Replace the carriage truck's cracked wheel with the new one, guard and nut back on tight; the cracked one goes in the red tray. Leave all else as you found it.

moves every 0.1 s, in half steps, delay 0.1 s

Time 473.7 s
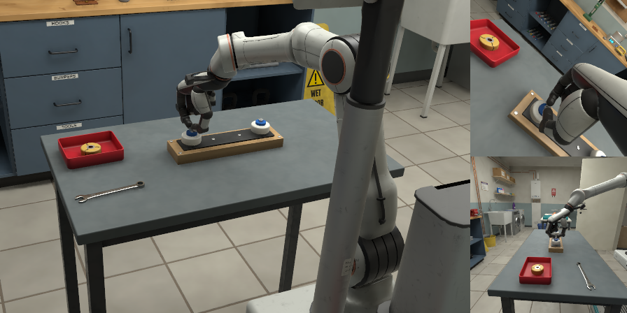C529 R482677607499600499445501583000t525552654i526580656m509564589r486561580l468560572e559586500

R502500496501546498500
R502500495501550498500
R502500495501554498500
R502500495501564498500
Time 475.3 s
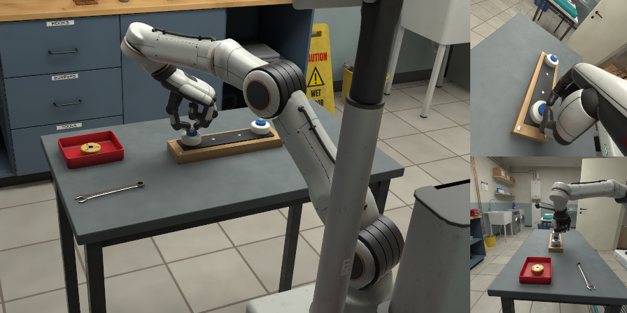C529 R481678605500600501596500529000t524551654i526580656m509564589r486561580l468560572e527609520

R504498500500428500500t500497500i499503500
R504498500499422502500
R503496499499418502500t500498500
R502496501501414503500
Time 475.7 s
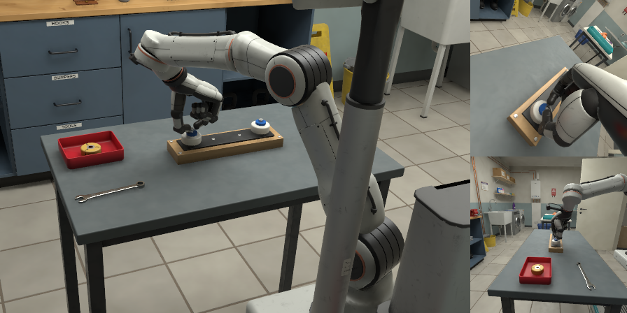C529 R482678606501600499567500574004t524548654i525583657m509564589r486561580l468560572e537598511

R503496499503412503500i500501500m500500501r500500501l500500501
R503496499503414503500t500501500m500499507r500498506l500500504
R503494499502420505500i500501500m500497510r500498505l501497507
R502494501500428504500m500498511r500497509l502495506
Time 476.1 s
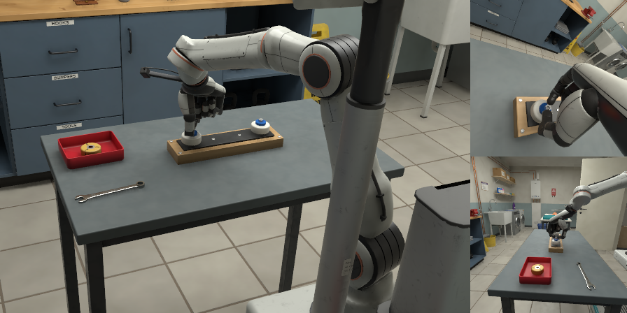C529 R482678606502600499516501599004t525547654i525584657m509563591r486560582l468560574e551588501

R504494502500438504500m500500507r500498507l502497505
R502496501500444504500m500502505r500499507l501498504
R502494501502450505500m500500503r500500503l500501504
R502496501501454503500m500500503r500500502l500500502
